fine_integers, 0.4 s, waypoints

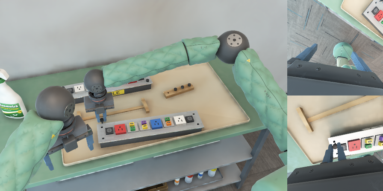R 792 142 102, 0 0 -100, -36 -93 0, 14. L 545 346 313, 0 0 -100, 0 -100 0, 110. Camera 52 432 1004, 59 -40 -70, -55 -83 1
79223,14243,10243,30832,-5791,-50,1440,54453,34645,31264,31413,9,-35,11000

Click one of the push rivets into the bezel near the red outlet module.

79167,14728,8587,30786,-6040,-36,0,54443,34533,31278,31411,2,-39,11000
